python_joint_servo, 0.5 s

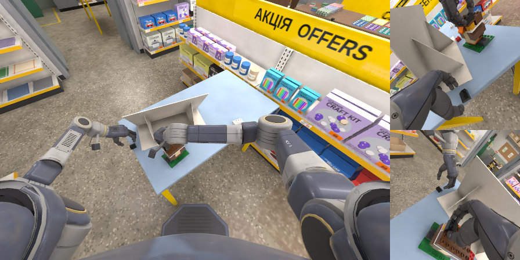R joints 3 62 -96 83 36 -54 48, 424 151 900, 0 0 -100, 68 73 0, 26, tips 15 25 124, 23 67 125, 6 65 125, -10 43 56, -22 41 51. L joints 68 55 -86 53 98 -65 -86, 487 375 822, 0 0 -100, -49 87 0, 46, tips 15 -16 124, 23 -78 125, 6 -77 125, -10 -40 66, -21 -39 60. Torso joints 662. Base. Head 0 56. Camera 104 2 1511, 56 0 -83, 0 -100 0
right.servo_j([0.048, 1.076, -1.672, 1.455, 0.622, -0.938, 0.833])
right.gripper.move(0.026)
right.move_thumb(0.015, 0.025, 0.124)
right.move_index(0.023, 0.067, 0.125)
right.move_middle(0.006, 0.065, 0.125)
right.move_ring(-0.010, 0.043, 0.056)
right.move_little(-0.022, 0.041, 0.051)
left.servo_j([1.181, 0.962, -1.507, 0.930, 1.717, -1.133, -1.507])
left.gripper.move(0.046)
left.move_thumb(0.015, -0.016, 0.124)
left.move_index(0.023, -0.078, 0.125)
left.move_middle(0.006, -0.077, 0.125)
left.move_ring(-0.010, -0.040, 0.066)
left.move_little(-0.021, -0.039, 0.060)
torso.move(0.662)
base.move(0.000, 0.000, 0.000)
head.move(0.001, 0.977)

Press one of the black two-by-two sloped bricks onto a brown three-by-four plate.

right.servo_j([0.050, 1.076, -1.671, 1.466, 0.608, -0.946, 0.840])
right.gripper.move(0.038)
right.move_thumb(0.015, 0.018, 0.124)
right.move_index(0.023, 0.075, 0.125)
right.move_middle(0.006, 0.073, 0.126)
right.move_ring(-0.010, 0.042, 0.058)
right.move_little(-0.021, 0.041, 0.053)
left.servo_j([1.185, 0.962, -1.509, 0.936, 1.715, -1.133, -1.505])
